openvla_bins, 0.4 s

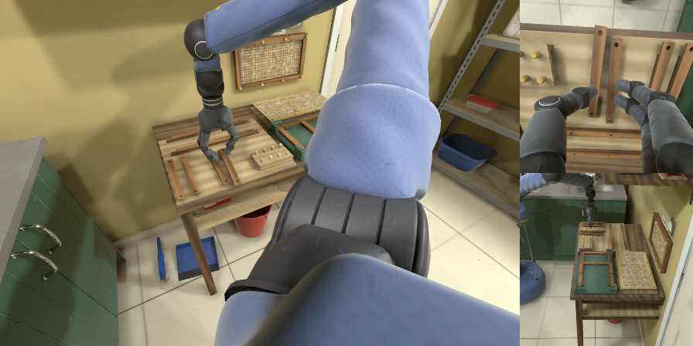R -139 -75 814, 1 74 67, -90 30 -32, 28, tips 0 -26 176, 15 25 178, -15 25 178. Base. Head -63 42. Camera 583, 0 -74 -67

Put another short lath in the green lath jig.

75 150 108 128 129 127 48 128 128 128 128 128 128 128 128 128 128 128 128 128 128
